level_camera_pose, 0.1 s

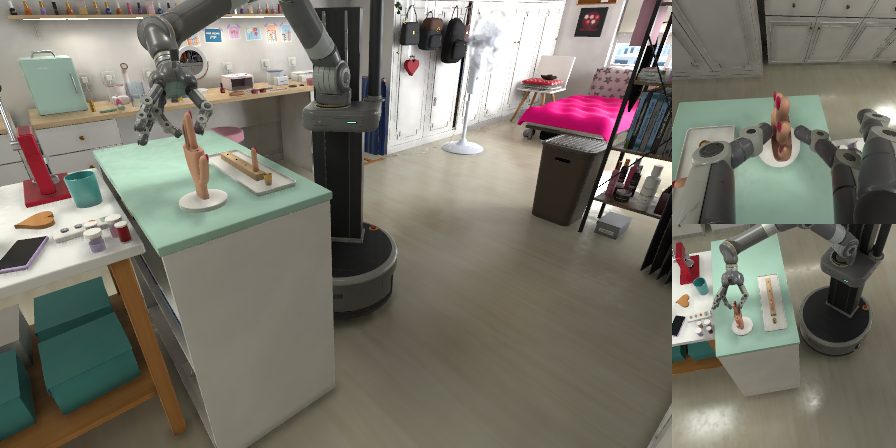R -369 223 910, 33 71 -62, -87 -3 -49, 28, tips 0 -27 175, 30 103 173, 0 24 178, -30 102 173. Camera 1238, -1 48 88, 100 2 0
R408556477533571438413497451028t500500500i500500500m500500500r500500500

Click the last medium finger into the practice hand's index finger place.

R408556478533571438413497451041t500493500i500516489m500507500r500519487
